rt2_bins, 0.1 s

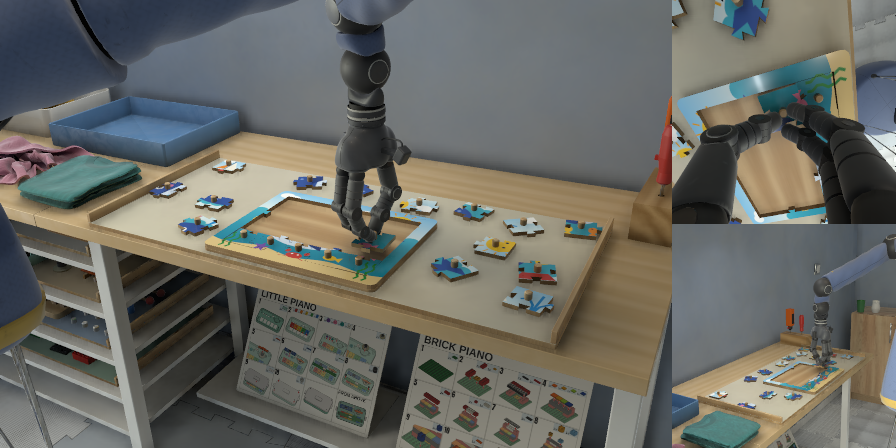R 683 -233 67, 0 0 -100, -99 15 0, 1, tips 0 -14 176, 15 12 178, -15 7 177. Camera -133 -891 570, 67 60 -43, 65 -76 -4

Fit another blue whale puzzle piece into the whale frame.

0 128 128 126 128 128 126 255 128 128 128 128 128 128 128 128 128
